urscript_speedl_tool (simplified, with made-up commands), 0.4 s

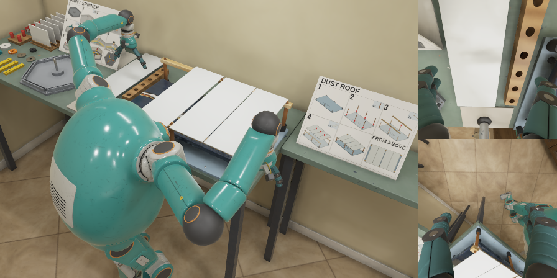R 165 864 791, 0 100 0, -96 0 -29, 126, tips 0 -75 146, 12 74 147, -12 74 147. L -358 1031 1769, 0 100 -1, 85 0 -53, 126, tips 0 90 136, 12 -89 137, -12 -89 137. Base. Camera 2000, 2 65 76, 100 -3 0

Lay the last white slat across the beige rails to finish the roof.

right: speedl(in_tool([0.000, 0.000, 0.000, 0.00, 0.00, 0.00]), a=5)
right: rq_move(0)
right: set_thumb([0.000, 0.000, 0.000])
right: set_index([0.000, 0.000, 0.000])
right: set_middle([0.000, 0.000, 0.000])
left: speedl(in_tool([0.022, -0.067, 0.113, 0.01, -0.02, 0.00]), a=5)
left: rq_move(1)
left: set_thumb([0.000, 0.000, 0.000])
left: set_index([0.000, 0.000, 0.000])
left: set_middle([0.000, 0.000, 0.000])
set_base([0.000, 0.000, 0.000])
